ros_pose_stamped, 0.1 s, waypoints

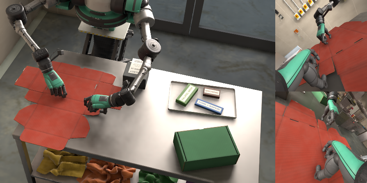R 580 -48 2, 1 0 -100, 56 83 1, 34, tips 16 13 109, 15 80 110, 6 44 75, -10 40 66, -21 39 59. L 644 157 22, 2 -34 -94, -9 93 -34, 36, tips 14 -11 111, 15 -80 111, 6 -43 74, -10 -40 66, -21 -39 60. Base. Camera 1795 602 1474, -67 -14 -73, -25 97 5
right_pose: {position: {x: 0.5804, y: -0.0480, z: 0.0021}, orientation: {x: 0.290, y: 0.957, z: 0.004, w: 0.004}}
right_gripper: {position: 0.0339}
right_thumb: {thumb_x: 0.0159, thumb_y: 0.0129, thumb_z: 0.1090}
right_index: {index_x: 0.0152, index_y: 0.0801, index_z: 0.1101}
right_middle: {middle_x: 0.0061, middle_y: 0.0436, middle_z: 0.0747}
right_ring: {ring_x: -0.0102, ring_y: 0.0400, ring_z: 0.0658}
right_little: {little_x: -0.0215, little_y: 0.0394, little_z: 0.0594}
left_pose: {position: {x: 0.6443, y: 0.1574, z: 0.0221}, orientation: {x: -0.045, y: 0.984, z: -0.175, w: 0.001}}
left_gripper: {position: 0.0360}
left_thumb: {thumb_x: 0.0144, thumb_y: -0.0107, thumb_z: 0.1107}
left_index: {index_x: 0.0151, index_y: -0.0803, index_z: 0.1107}
left_middle: {middle_x: 0.0061, middle_y: -0.0432, middle_z: 0.0741}
left_ring: {ring_x: -0.0096, ring_y: -0.0404, ring_z: 0.0660}
left_little: {little_x: -0.0212, little_y: -0.0386, little_z: 0.0595}
base: {forward: 0.0000, left: 0.0000, turn_left: 0.000}

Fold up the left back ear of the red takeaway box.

right_pose: {position: {x: 0.5795, y: -0.0490, z: -0.0095}, orientation: {x: 0.288, y: 0.957, z: 0.003, w: 0.000}}
right_gripper: {position: 0.0353}
right_thumb: {thumb_x: 0.0172, thumb_y: 0.0127, thumb_z: 0.1110}
right_index: {index_x: 0.0143, index_y: 0.0840, index_z: 0.1121}
right_middle: {middle_x: 0.0063, middle_y: 0.0431, middle_z: 0.0745}
right_ring: {ring_x: -0.0104, ring_y: 0.0400, ring_z: 0.0668}
right_little: {little_x: -0.0212, little_y: 0.0395, little_z: 0.0593}
left_pose: {position: {x: 0.6446, y: 0.1365, z: 0.0496}, orientation: {x: -0.041, y: 0.992, z: -0.116, w: 0.004}}
left_gripper: {position: 0.0173}
left_thumb: {thumb_x: 0.0164, thumb_y: -0.0187, thumb_z: 0.1082}
left_index: {index_x: 0.0155, index_y: -0.0806, index_z: 0.1110}
left_ring: {ring_x: -0.0098, ring_y: -0.0396, ring_z: 0.0666}
left_little: {little_x: -0.0210, little_y: -0.0386, little_z: 0.0595}
base: {forward: -0.0002, left: 0.0000, turn_left: 0.000}
